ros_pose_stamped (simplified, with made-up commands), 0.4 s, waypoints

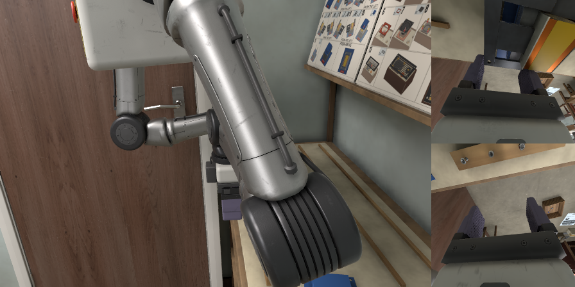R 145 -123 127, 0 0 -100, -31 -95 0, 77. L 288 119 69, 0 0 -100, -31 -95 0, 63. Base. Camera -71 -700 489, 29 89 -34, 94 -33 -5
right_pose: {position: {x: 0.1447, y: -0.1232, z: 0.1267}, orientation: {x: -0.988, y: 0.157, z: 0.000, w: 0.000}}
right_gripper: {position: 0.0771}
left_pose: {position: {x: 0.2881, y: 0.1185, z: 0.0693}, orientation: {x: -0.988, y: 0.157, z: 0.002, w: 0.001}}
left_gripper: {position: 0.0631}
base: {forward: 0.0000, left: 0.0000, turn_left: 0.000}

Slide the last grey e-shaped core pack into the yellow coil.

right_pose: {position: {x: 0.1447, y: -0.1233, z: 0.1267}, orientation: {x: -0.988, y: 0.157, z: 0.000, w: 0.000}}
left_pose: {position: {x: 0.2792, y: 0.0917, z: 0.0696}, orientation: {x: -0.988, y: 0.157, z: 0.001, w: 0.001}}
left_gripper: {position: 0.0536}
base: {forward: 0.0001, left: 0.0002, turn_left: 0.000}
